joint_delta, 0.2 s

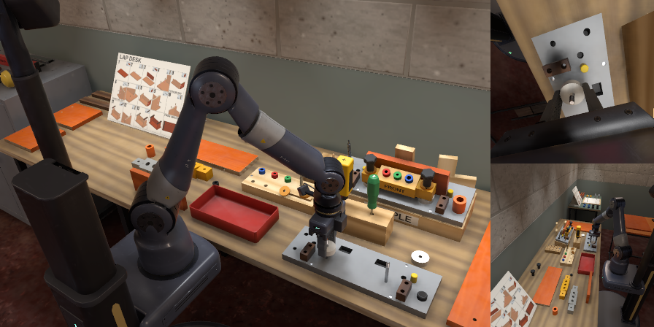R joints 57 36 95 0 49 32, 292 -352 63, 0 1 -100, 100 1 0, 41. Torso joints 440. Base. Camera -488 -740 899, 65 53 -55, 58 -81 -9

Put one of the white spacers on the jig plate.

R501521508500470499494 B500500500
